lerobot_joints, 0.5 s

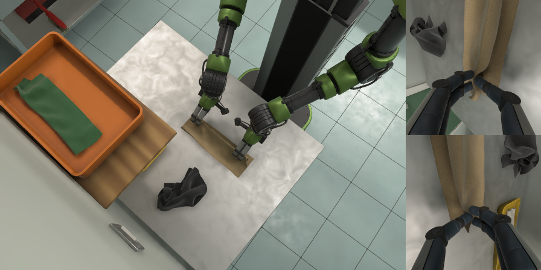R joints -27 -11 86 -1 -76 25, 418 -97 862, 63 0 -78, 78 5 63, 0, tips 0 -10 145, 12 1 146, -12 2 146. L joints -25 -12 87 0 -76 25, 415 107 864, 62 1 -78, -78 0 -62, 0, tips 0 11 145, 12 -6 148, -12 -5 147. Torso joints 842. Base. Camera 729 210 2141, -21 -19 -96, -66 75 0
{"right_j1.pos": -26.6, "right_j2.pos": -11.4, "right_j3.pos": 85.8, "right_j4.pos": -1.1, "right_j5.pos": -76.2, "right_j6.pos": 24.7, "right_grip.pos": 0, "right_thumb_x.pos": 0.0, "right_thumb_y.pos": -10.0, "right_thumb_z.pos": 144.6, "right_index_x.pos": 11.5, "right_index_y.pos": 0.6, "right_index_z.pos": 146.2, "right_middle_x.pos": -11.5, "right_middle_y.pos": 2.5, "right_middle_z.pos": 145.7, "left_j1.pos": -24.8, "left_j2.pos": -12.4, "left_j3.pos": 87.0, "left_j4.pos": 0.3, "left_j5.pos": -76.1, "left_j6.pos": 25.0, "left_grip.pos": 0, "left_thumb_x.pos": 0.0, "left_thumb_y.pos": 10.5, "left_thumb_z.pos": 145.4, "left_index_x.pos": 11.5, "left_index_y.pos": -6.4, "left_index_z.pos": 147.5, "left_middle_x.pos": -11.5, "left_middle_y.pos": -4.8, "left_middle_z.pos": 146.6, "t1.pos": 842.3, "forward.pos": 0.0, "left.pos": 0.0, "turn_left.pos": 0.0}

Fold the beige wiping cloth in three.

{"right_j1.pos": -29.9, "right_j2.pos": -14.3, "right_j3.pos": 84.8, "right_j4.pos": -2.6, "right_j5.pos": -70.0, "right_j6.pos": 28.6, "right_grip.pos": 0, "right_thumb_x.pos": 0.0, "right_thumb_y.pos": 14.5, "right_thumb_z.pos": 131.4, "right_index_x.pos": 11.5, "right_index_y.pos": -18.4, "right_index_z.pos": 135.8, "right_middle_x.pos": -11.5, "right_middle_y.pos": -14.8, "right_middle_z.pos": 136.5, "left_j1.pos": -28.0, "left_j2.pos": -15.7, "left_j3.pos": 86.0, "left_j4.pos": -1.1, "left_j5.pos": -68.6, "left_j6.pos": 28.3, "left_grip.pos": 0, "left_thumb_x.pos": 0.0, "left_thumb_y.pos": -15.9, "left_thumb_z.pos": 131.0, "left_index_x.pos": 11.5, "left_index_y.pos": 15.0, "left_index_z.pos": 136.2, "left_middle_x.pos": -11.5, "left_middle_y.pos": 15.1, "left_middle_z.pos": 136.0, "t1.pos": 842.3, "forward.pos": 0.1, "left.pos": 0.0, "turn_left.pos": 0.0}
